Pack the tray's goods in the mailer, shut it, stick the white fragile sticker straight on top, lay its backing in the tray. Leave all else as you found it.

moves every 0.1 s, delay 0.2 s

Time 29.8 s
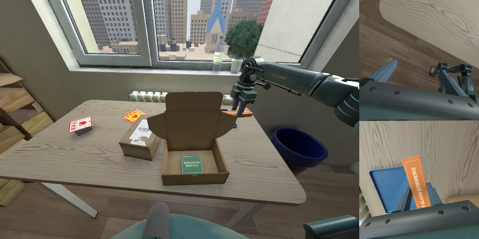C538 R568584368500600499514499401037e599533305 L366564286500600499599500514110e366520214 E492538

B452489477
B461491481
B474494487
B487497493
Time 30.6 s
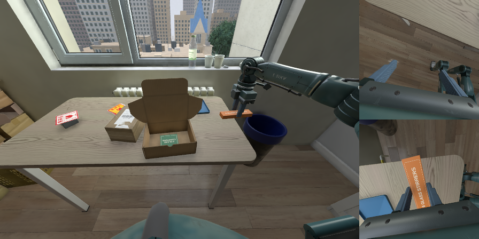C538 R568584368500600499514499401037e602533301 L366564286500600499599500514110e368520212 E492538

hold
R482499490 L507504502503506498460
R463498480 L515508504505513496460
R454497475 L518509504506516495460
R455497475 L518509504506516496460
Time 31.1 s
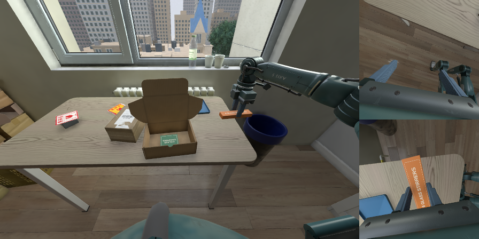C538 R567584368500600499513499401037e602533301 L366564286500600500599500514109e367521212 E492538

R457498476 L518509504507516496460
R455498476 L518509504506516495460
R454498477 L518509504506516495466
R455498479e480493511 L519509504506515495500
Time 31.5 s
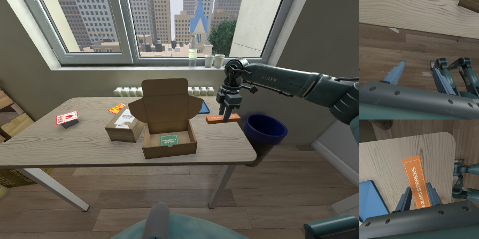C538 R548583357501600499514499401037e599532303 L374568288507599508599494490073e367524209 E492538

R455499482 L518508503507515495500
R452500485 L518509503507516495500
R451501488501500501500 L518509504506516496500
R451502491 L518509504506515496500
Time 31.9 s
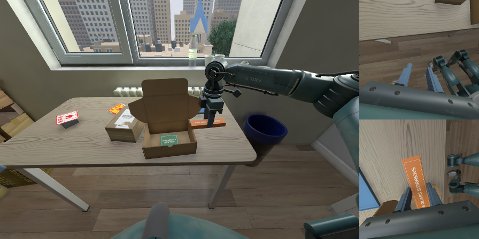C538 R529582348501600499514499401037e590530308 L382572290517598514594488467037e368525207 E492538

R450502493 L518508503506515495500
R450502493 L518508503506515495500
R449502493 L517507503506515496500
R453502493 L514506502505512497500
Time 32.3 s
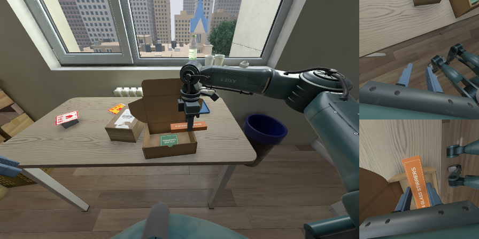C538 R506583343500600499513499401037e575530314 L390576291528594518581487443034e367526207 E492538

R471501496 L508504501503507498500
hold
hold
hold
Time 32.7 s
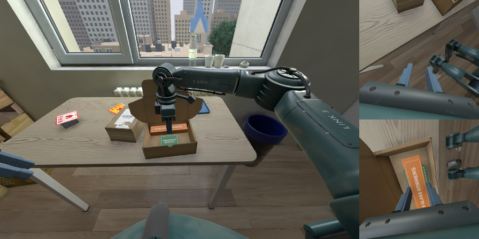C538 R488584340500600500514499401037e559530316 L396579292536591519569488429034e367528207 E492538

hold
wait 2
L499500501
hold
hold
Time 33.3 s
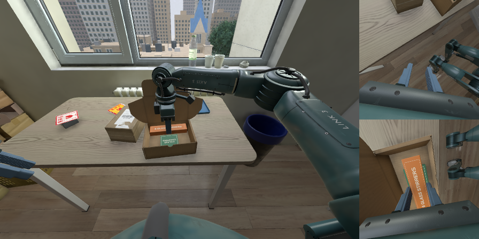C538 R487584340500600500514500401037e559530316 L396579292536591519569488428034e367528207 E492538

hold
R500515501
R500530502
R500537503500499500500
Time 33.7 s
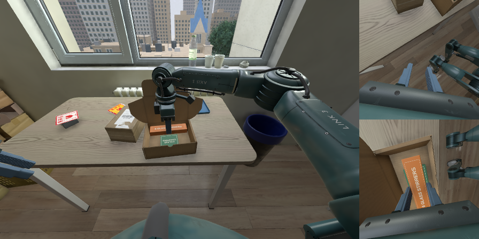C538 R487584340500600500514500401037e559530316 L396579292536591519569488428034e367528207 E492538

R500534503501499500500
R500526502
R500517500500500500514
R500507500
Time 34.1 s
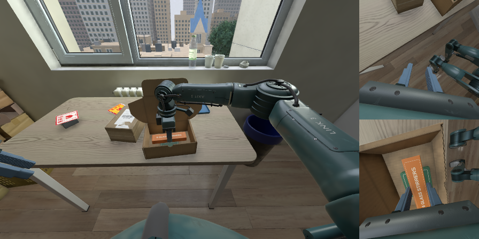C538 R488599341500600500514500401037e559537317 L396579292536591519569488428034e367528207 E492538

hold
R500500500
hold
hold
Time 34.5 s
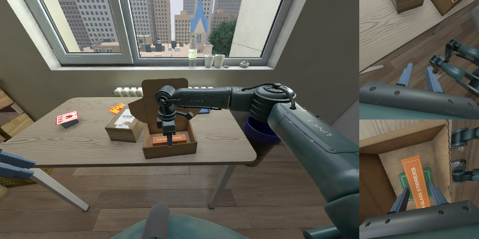C538 R488602341500600500514500401051e559539317 L396579292536591519569488428034e367528207 E492538

R500484499 L512496518502505498500
R501466497 L524492536504510497500
R505455496e509473497 L529491544504512496500
R512453496500500501494 L529490544505511496500
R520452498500500503500 L530489544505511496500
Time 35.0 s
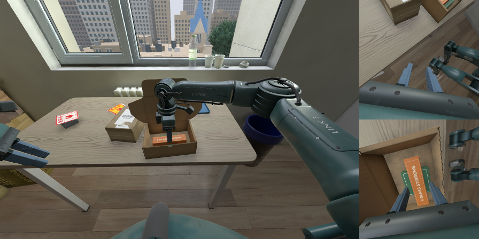C538 R488593340500600500514500401051e559536317 L402577302541590518561488422034e364539217 E492538

R525456500499500504494 L530490544505512497500
R528456501499500504500 L531491544505512497500
R528457501499500504494 L530491544505512496500
R528459504499500504500 L530490544505512496500
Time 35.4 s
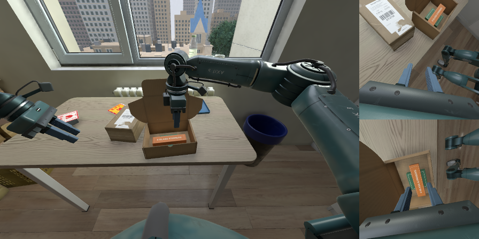C538 R497573340495600500514501401040e568526315 L415572321548586516546491412034e369559245 E492538

R528464509499500505500 L530490544506512496500
R527474518499500505500 L529491543506511496500
R526482527499500506500 L529491544505511496500
R524493537499500506500 L527491541505510497500
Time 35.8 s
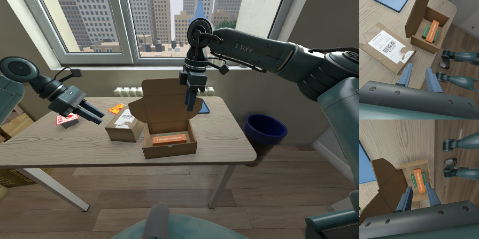C538 R509556342488599499514501401034e579521311 L428568340556582512529495404034e380561267 E492538

R524499544499500506500 L524492536505509497500
R523502545499500507500 L513496521503505498500
R521502543500500507500 L504499508
R514502527
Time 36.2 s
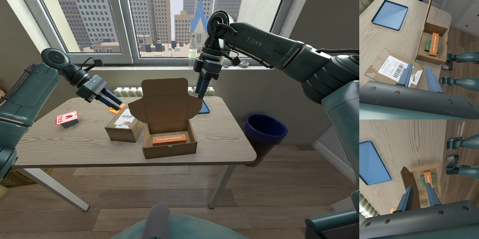C538 R518553356481598497514500401034e582522310 L438565354560579509516499401034e394557283 E492538

hold
hold
hold
hold
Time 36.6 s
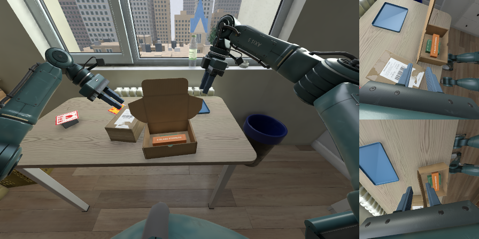C538 R524554368474597497515501401034e580524311 L439565356561579509514500401034e396556285 E492538

hold
R499500501
hold
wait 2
R497509500499501500500 L506508502500501500500
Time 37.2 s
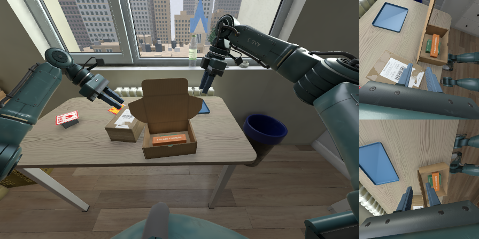C538 R524554368475597498514501401034e579524311 L439565356561579509514500401034e396556285 E492538

R495519499 L511516503
R494524499 L513520504
R495523499499501500500 L513519504
R495521499 L513520504500501500500
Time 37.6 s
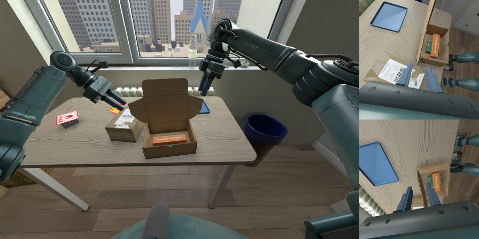C538 R522558368475597497514500401034e579526312 L442568357561579508513500401034e397558285 E492538

R495519500 L512518504
R497511500 L507511502
hold
L500500500
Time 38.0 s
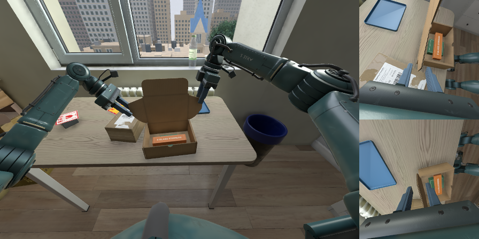C538 R520567368475597496513499401034e580530312 L447576358561579508512500401034e400562286 E492538

R500500499499500501466 L500500500500500500466
hold
R500500500500500500500
L500500500
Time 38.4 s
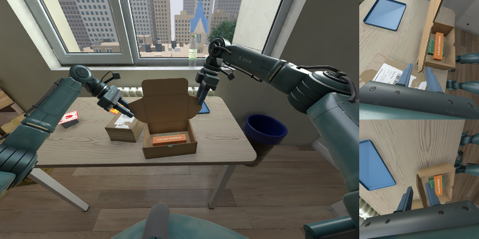C538 R520568368474597496513499401028e580531312 L447577359561579508512500401031e400562286 E492538

hold
hold
hold
hold
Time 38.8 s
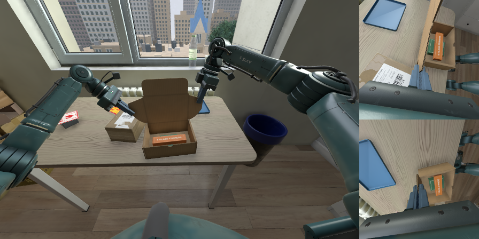C538 R520568368474597496513499401003e580531312 L447577358561579508512500401003e400562286 E492538

R500500496500507500500 L501500497500492500500e490503492
R500500492501515500500 L502500493500485500500
R500501490501518500500e517497493 L502500490501482500500
R499501491501519500500e515496493 L503500491501482500500
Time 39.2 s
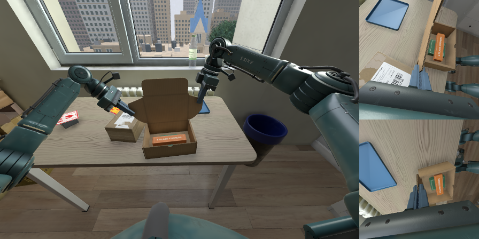C538 R520568367474597497509500400002e581531312 L448577358561579510517500401003e398562284 E492538

R499501492501519500500e512496494 L503500492501482500500
R499501492501518500500 L504500492501482500500
R498501492501518500500 L505500492501481499500
R497501492500519501500 L505500492500482499500
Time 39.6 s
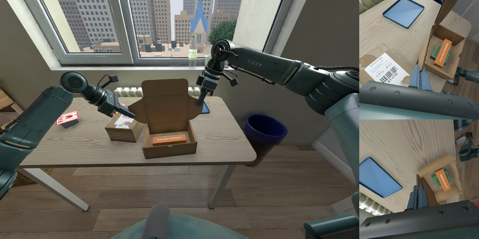C538 R520568364474596507482502402002e588529309 L449577355556578528542502409003e391567277 E492538

R497501492500519501500 L505500493500482499500
R496501492501519501500 L506501493500482499500
R496501493501518501500 L506501494501482499500
R496501493501518501500 L507501494500482499500
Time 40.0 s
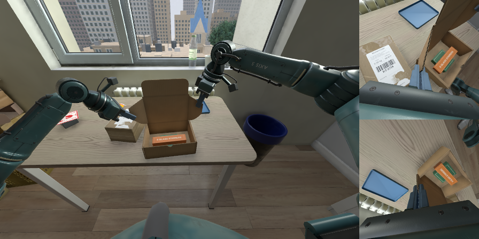C538 R519568360476596516453503412002e592528307 L451577351545577545568503427003e388570272 E492538

R495501493501518501500 L507501495500482499500
R495501493501519501500 L507501495500481499500
R494501494501518502500 L507501495500482499500
R494501494501518502500 L507502496501482498500
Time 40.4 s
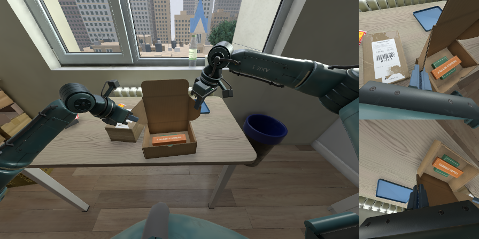C538 R517568357480595524431504428002e593527306 L453578348532576557585504447003e388571271 E492538

R494501494501518502500 L507502497501481498500
R493502495502518502500 L508502497502481498500
R493502495502518502500e495493501 L508503497502482498500
R493502494503518503500 L508503498503482497500
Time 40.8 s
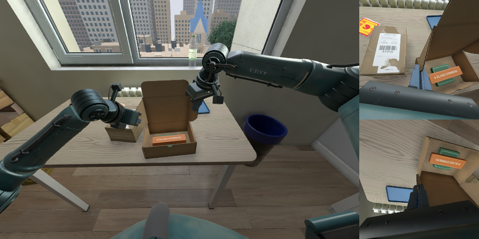C538 R515569354485594530414503449002e591526307 L457578347516574566596504473003e392573274 E492538

R493503494504518503500 L507504498503482497500
R494503494505517503500 L507504498504483497500
R495505493507515504500 L506506497507485497500
R496507492510513504500 L506508496510486498500
